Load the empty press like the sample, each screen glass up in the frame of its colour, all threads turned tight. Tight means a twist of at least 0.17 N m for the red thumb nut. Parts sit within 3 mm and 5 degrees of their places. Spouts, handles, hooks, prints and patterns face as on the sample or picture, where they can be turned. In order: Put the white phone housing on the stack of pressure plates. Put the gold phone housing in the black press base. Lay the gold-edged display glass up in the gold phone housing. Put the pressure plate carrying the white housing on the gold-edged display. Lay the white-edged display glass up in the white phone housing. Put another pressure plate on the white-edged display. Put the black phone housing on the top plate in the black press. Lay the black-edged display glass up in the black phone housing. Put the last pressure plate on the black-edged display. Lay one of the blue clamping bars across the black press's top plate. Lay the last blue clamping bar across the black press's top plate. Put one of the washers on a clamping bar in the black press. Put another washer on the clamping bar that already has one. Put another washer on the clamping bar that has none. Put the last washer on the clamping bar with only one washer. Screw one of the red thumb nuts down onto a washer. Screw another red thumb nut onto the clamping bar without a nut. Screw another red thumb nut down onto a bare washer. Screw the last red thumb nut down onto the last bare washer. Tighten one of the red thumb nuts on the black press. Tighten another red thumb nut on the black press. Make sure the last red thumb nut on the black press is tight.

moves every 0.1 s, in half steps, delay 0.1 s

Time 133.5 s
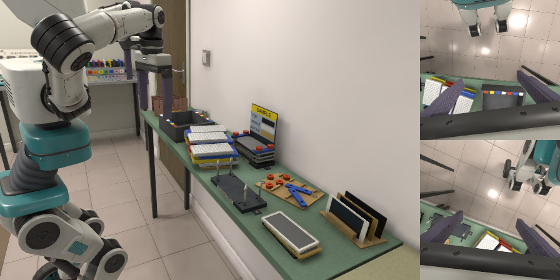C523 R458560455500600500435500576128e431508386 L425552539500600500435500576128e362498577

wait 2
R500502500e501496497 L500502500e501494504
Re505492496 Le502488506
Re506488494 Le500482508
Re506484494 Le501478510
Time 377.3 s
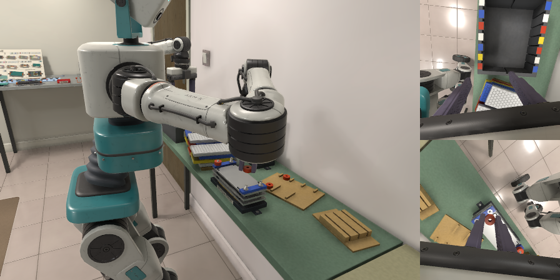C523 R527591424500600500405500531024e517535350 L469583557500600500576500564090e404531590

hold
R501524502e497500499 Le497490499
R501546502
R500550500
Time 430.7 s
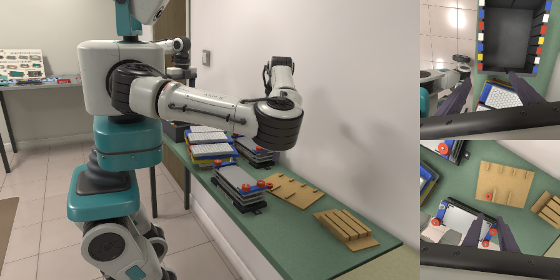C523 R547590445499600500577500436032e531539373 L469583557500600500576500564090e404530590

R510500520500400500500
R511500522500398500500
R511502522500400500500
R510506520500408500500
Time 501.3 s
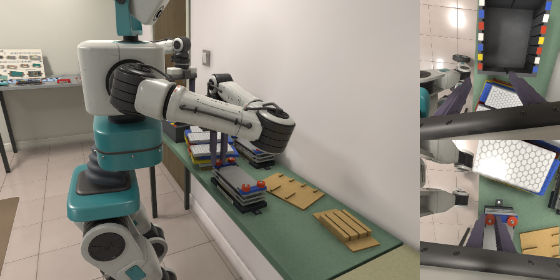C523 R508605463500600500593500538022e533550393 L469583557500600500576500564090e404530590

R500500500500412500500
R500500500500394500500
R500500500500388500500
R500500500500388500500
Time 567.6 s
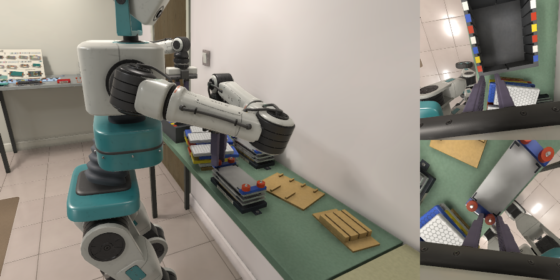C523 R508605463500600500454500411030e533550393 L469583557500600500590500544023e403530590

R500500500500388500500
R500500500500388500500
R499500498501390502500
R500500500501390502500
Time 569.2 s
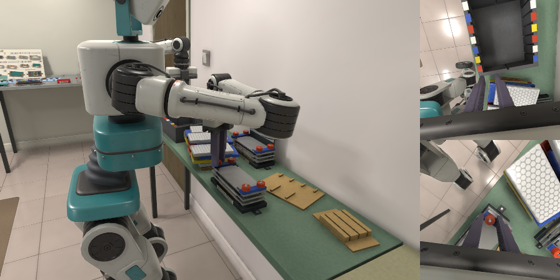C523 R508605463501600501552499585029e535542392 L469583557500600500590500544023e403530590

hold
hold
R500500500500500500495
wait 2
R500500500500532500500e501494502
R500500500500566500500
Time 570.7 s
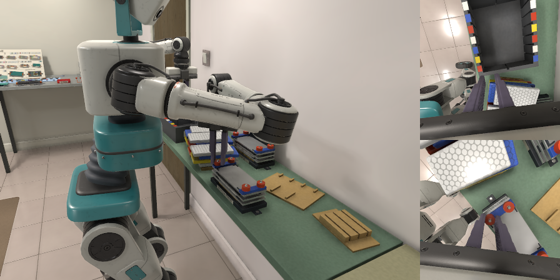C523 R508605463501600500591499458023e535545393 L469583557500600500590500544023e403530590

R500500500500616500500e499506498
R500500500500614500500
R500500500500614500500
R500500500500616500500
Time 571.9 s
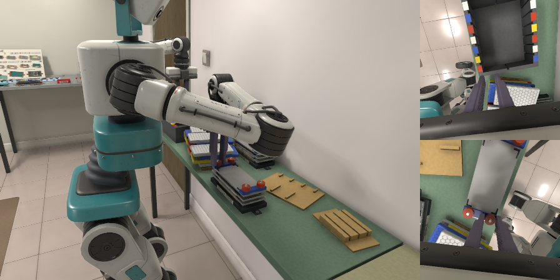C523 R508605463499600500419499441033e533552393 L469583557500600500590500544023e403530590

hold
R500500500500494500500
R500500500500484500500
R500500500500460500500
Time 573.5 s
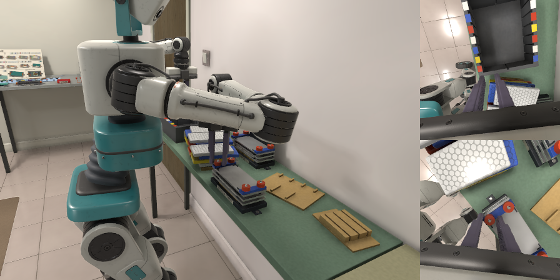C523 R508606463500600500598500479033e535544393 L469583557500600500590500544023e403530590

R500500500500386500500
R498500501500386500500
R498500501500386500500
R500500500500384500500
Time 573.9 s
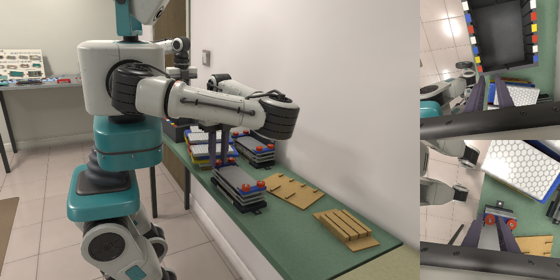C523 R508606463501600500580499560033e535543393 L469583557500600500590500544023e403530590

R500500500500384500500
R500500500500386500500
R500498500500386500500
R500498500500386500500
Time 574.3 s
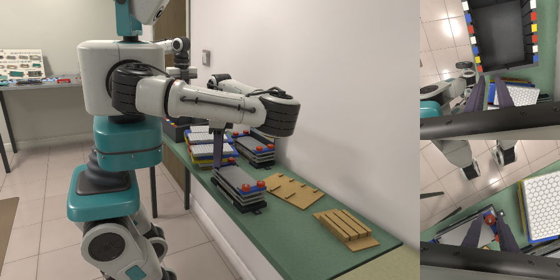C523 R508606463500600501507499600033e535541392 L469583557500600500590500544023e403530590

R500500500500386500500e502482499
R500502500500386500500
R500500500500386500500
R500500500500386500500
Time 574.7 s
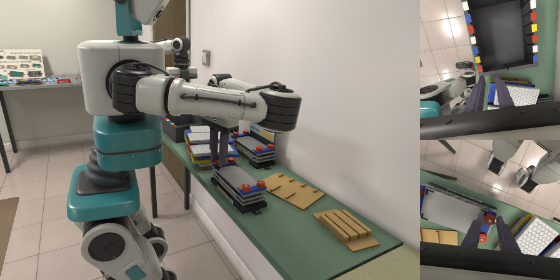C523 R508606463499600501429499570033e535538392 L469583557500600500590500544023e403530590

R500500500500388500500
R500500500499400498500
R500500500499420498484
R500500500500450500500
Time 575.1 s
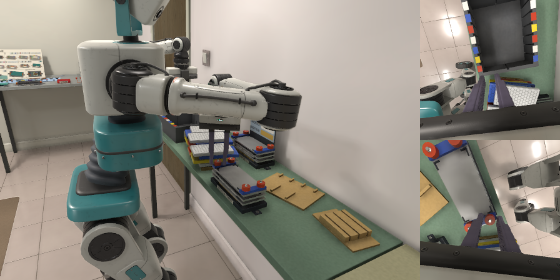C523 R508606463499600500400499500033e535537392 L469583557500600500590500544023e403530590

R500500500500478500500
R500500500500494500500
hold
hold
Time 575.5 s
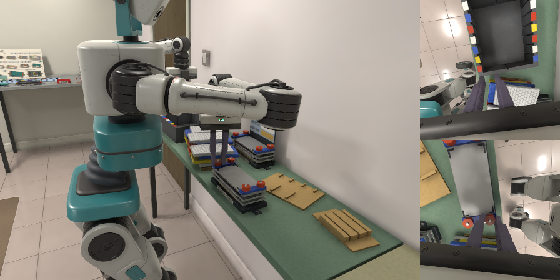C523 R508606463499600500401499484024e536537393 L469583557500600500590500544023e403530590

hold
R500500500500500500490
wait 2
R500500500500542500500
R500500500500586500500
R500500500500602500500
R500500500500598500500
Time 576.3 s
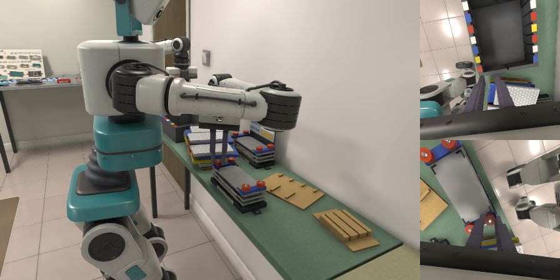C523 R508606463499600500403499524023e535537392 L469583557500600500590500544023e403530590

R500500500500582500500
R500500500500568500500
R500500500500570500500
R500500500500578500500e500498500
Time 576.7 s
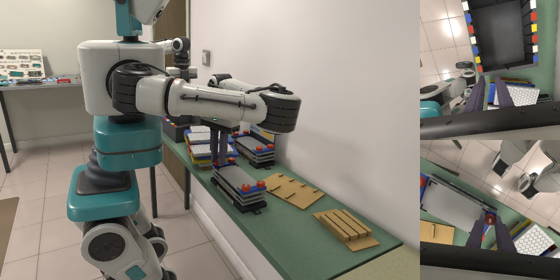C523 R508606463500600501431499572024e535539392 L469583557500600500590500544023e403530590

R501500502500584500500
R501500502500584500500
R502500499500584500500
R500500500500584500500
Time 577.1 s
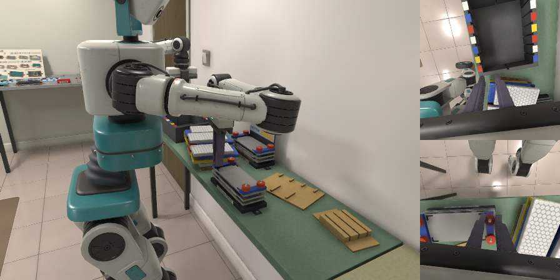C523 R508606463500600500480500598022e535539393 L469583557500600500590500544023e403530590

R500500500500576500500
R500500500500564500500
R502500499500548500500
R502500499500532500500
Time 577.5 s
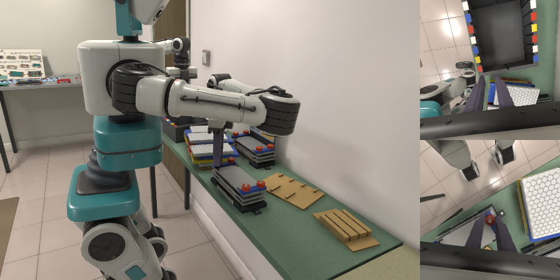C523 R508606463500600500525500597024e535540393 L469583557500600500590500544023e403530590

hold
hold
R500500500500490500500
R500500500500472500500
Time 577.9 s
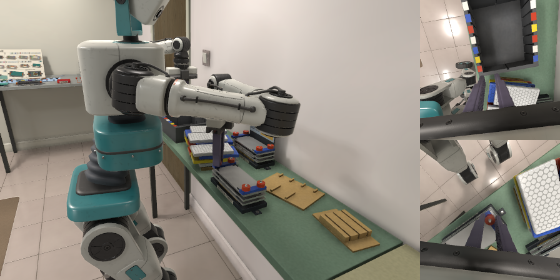C523 R508606463500600500532500595024e535541393 L469583557500600500590500544023e403530590

R500500500502464499500
R500500500502472499500
R498500501500484500500
hold
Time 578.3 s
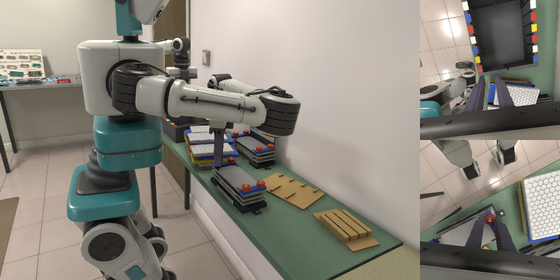C523 R508606463500600501517499599023e535540392 L469583557500600500590500544023e403530590

hold
R498500501500468500500
R498500501500444500500
R500500500500452500500
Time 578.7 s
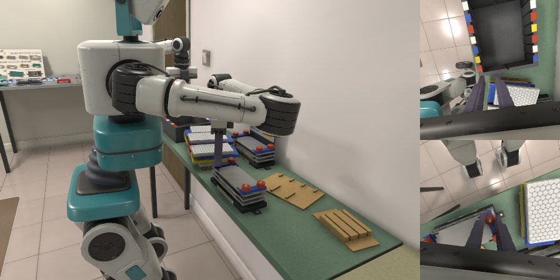C523 R508606463500600501502499600023e535540392 L469583557500600500590500544023e403530590

R500500500500470500500
hold
hold
R500500500500464500500
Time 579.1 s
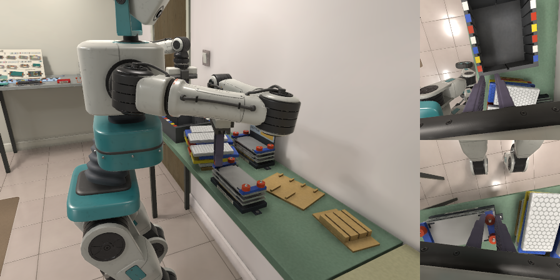C523 R508606463500600500487500599022e535540392 L469583557500600500590500544023e403530590

R500500500500434500500
R500500500500412500500
R500500500500400500500
R500500500500394500500
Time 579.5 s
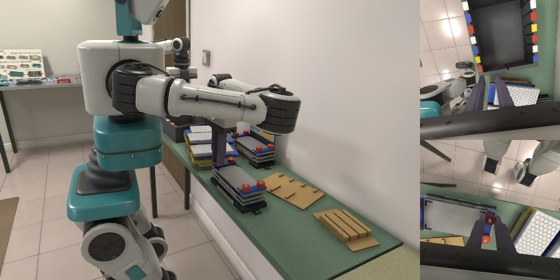C523 R508606463500600500443499582022e535539392 L469583557500600500590500544023e403530590

R500500500500394500500
R500500500500394500500e502486499
R500500500500398500510
R500500500500412500508
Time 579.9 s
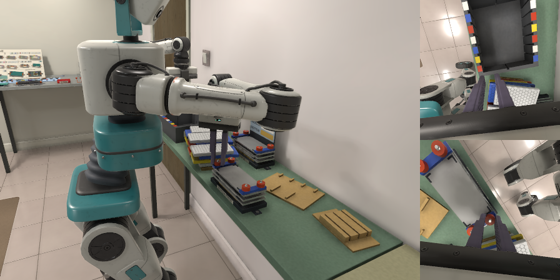C523 R508606463499600500402499518022e535537393 L469583557500600500590500544023e403530590

R500500500500430500500
hold
R500500500500500500500
R500500500500536500500
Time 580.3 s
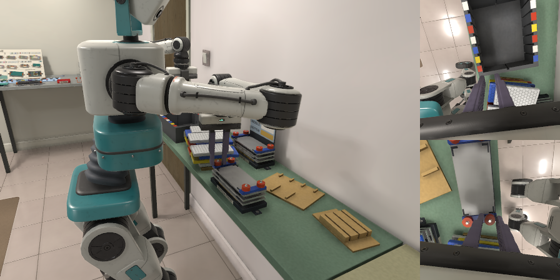C523 R508606463499600500402499479030e536536393 L469583557500600500590500544023e403530590

R500500500500566500500
R500500500500592500500
R500500500500608500500
R500500500500614500500
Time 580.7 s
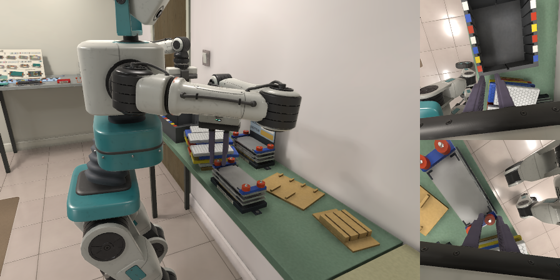C523 R508606463499600500406499533030e535537393 L469583557500600500590500544023e403530590

R500500500500614500500
R500500500500614500500
R500500500500616500500e500500500
R500500500500616500500
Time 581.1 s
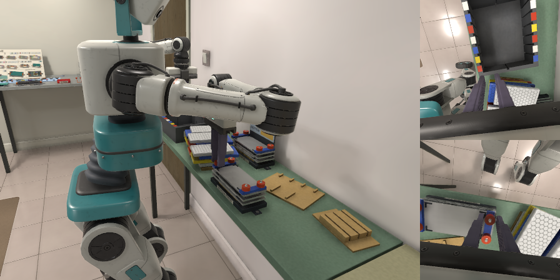C523 R508606463500600501463499593030e535540392 L469583557500600500590500544023e403530590

R500500500500616500500
R500500500500614500500
R500500500500614500500
R500500500500616500500
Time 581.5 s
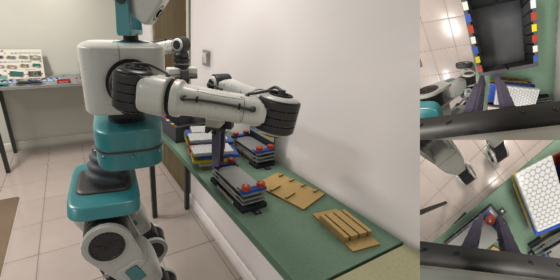C523 R508606463500600500547500588030e535541392 L469583557500600500590500544023e403530590

R500500500500616500500
R500500500500614500500
R500500500500614500500
R500500500500616500500
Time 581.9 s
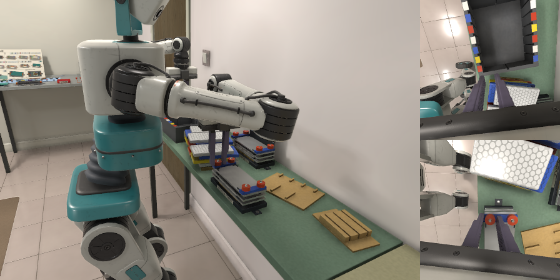C523 R508606463500600500598500522030e535543393 L469583557500600500590500544023e403530590

R500500500500616500500e499506503
R500500500500616500500
R500500500500614500500
R500500500500614500500
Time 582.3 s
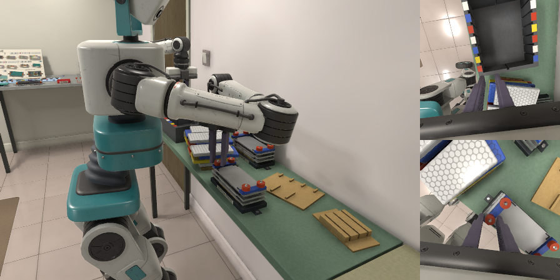C523 R508606463500600500579500439030e534545393 L469583557500600500590500544023e403530590

R500500500500616500500
R500500500498616501500
R500500500498614501500
R500500500499614498500
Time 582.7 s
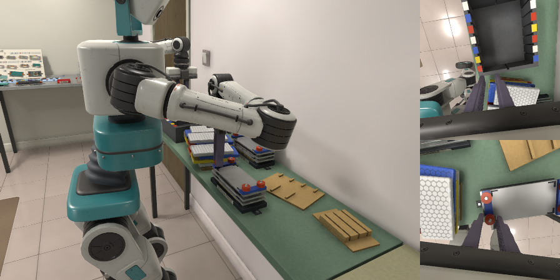C523 R508605463499600500505500400030e534548393 L469583557500600500590500544023e403530590

R500500500499612498500e499506503
R500500500500600500500
R500500500500580500489
R500500500500550500500
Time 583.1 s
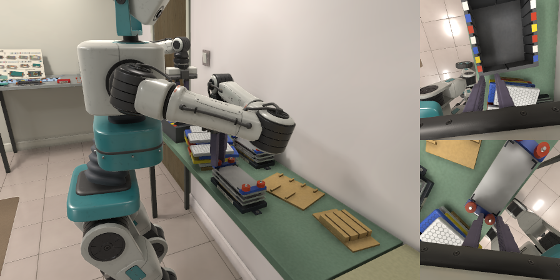C523 R508605463499600500434500425030e533550393 L469583557500600500590500544023e403530590

R500500500500522500500
hold
R500500500500502500500
hold
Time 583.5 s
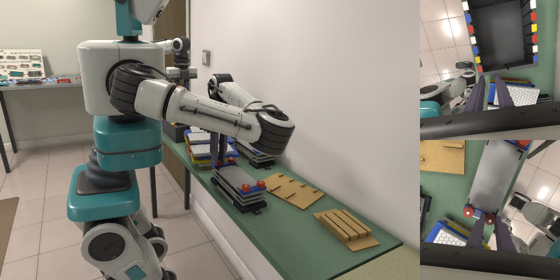C523 R508605463500600500422500437023e533551393 L469583557500600500590500544023e403530590

hold
R500500500500500500496
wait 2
R500500500500468500500
R500500500500432500500
R500500500500408500500
R500500500500394500500
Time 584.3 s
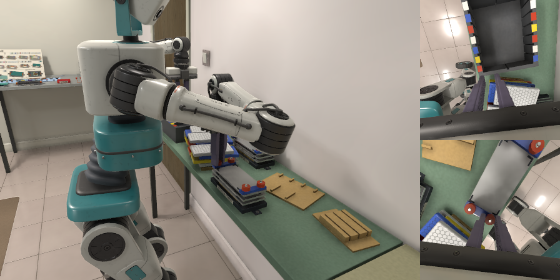C523 R508605463500600500440500420023e533550393 L469583557500600500590500544023e403530590

R500500500500386500500
R500500500500382500500
R500500500500382500500
R500500500500384500500
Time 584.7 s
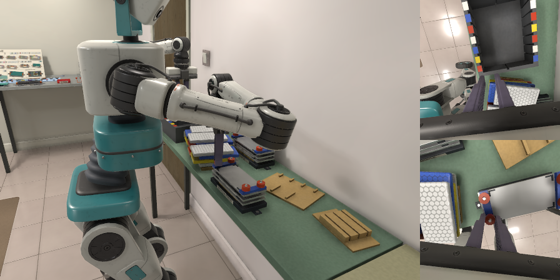C523 R508605463500600500518500402023e534548393 L469583557500600500590500544023e403530590

R500500500500384500500
R500500500500384500500
R500500500500384500500e503482501
R500500500500384500500
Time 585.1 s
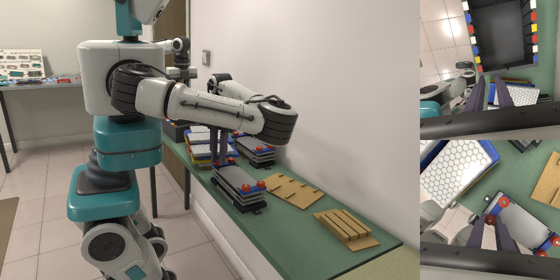C523 R508605463500600500587500450023e534545393 L469583557500600500590500544023e403530590

R500500500500384500500
R500500500500384500500
R500500500500384500500
R500500500500384500500
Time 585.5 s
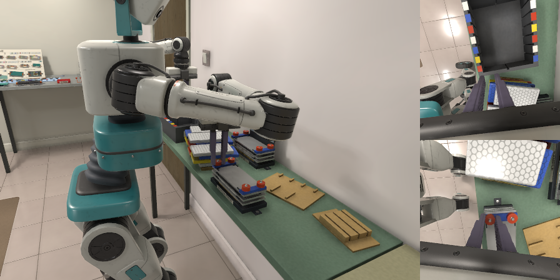C523 R508605463500600500594500534023e535542393 L469583557500600500590500544023e403530590

R500500500500384500500
R500500500500384500500
R500500500500384500500
R500500500500384500500
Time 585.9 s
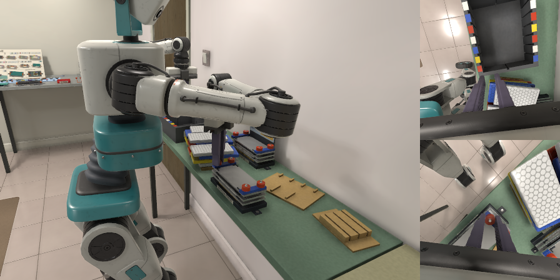C523 R508605463500600500535499594023e535541393 L469583557500600500590500544023e403530590

R500500500500384500500
R500500500500384500500
R500500500500384500500
R500500500500384500500e502484499
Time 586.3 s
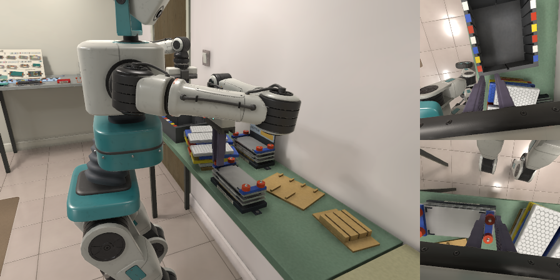C523 R508605463500600501451500587023e535539392 L469583557500600500590500544023e403530590

R500500500500384500500
R500500500500386500510
R500500500500400500508
R500500500500422500500
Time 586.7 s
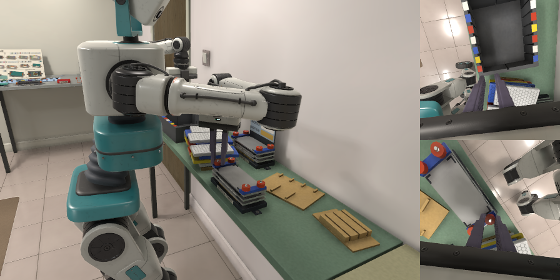C523 R508605463500600500402500519023e536537392 L469583557500600500590500544023e403531590

R500500500500460500500
R500500500500498500500
R500500500500536500500
R500500500500566500500
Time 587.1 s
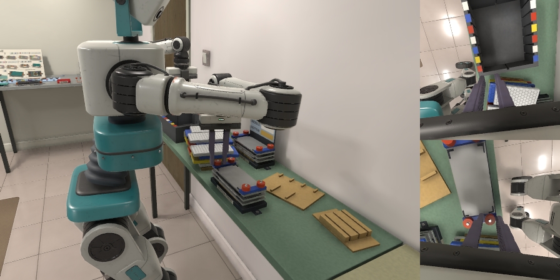C523 R508605463500600500401500486031e536536393 L469583557500600500590500544023e403531590

R500500500500592500500
R500500500500608500500
R500500500500614500500
R500500500500614500500
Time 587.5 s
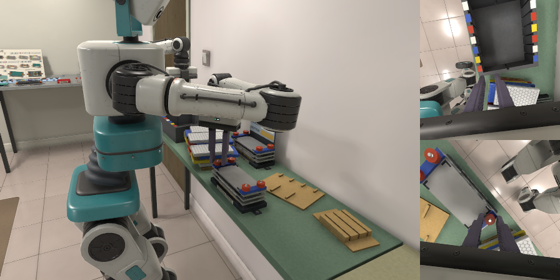C523 R508605463500600501412500548031e535538392 L469583557500600500590500544023e403531590

R500500500500614500500
R500500500500616500500e500502500
R500500500500616500500
R500500500500614500500
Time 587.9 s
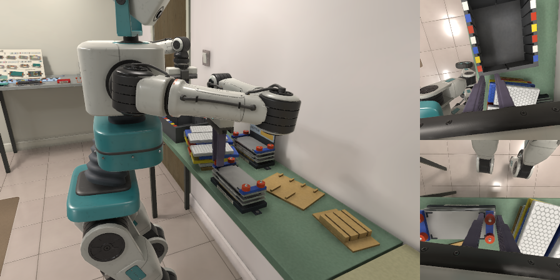C523 R508605463500600500480500598031e535539392 L469583557500600500590500544023e403530590

R500500500500614500500
R500502500500616500500
R500500500500616500500
R500500500500614500500
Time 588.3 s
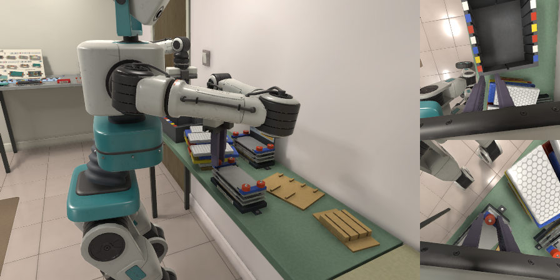C523 R508605463501600500561500579031e535541393 L469583557500600500590500544023e403530590

R500500500500614500500
R500500500500616500500
R500500500500616500500e499504498
R500500500500616500500
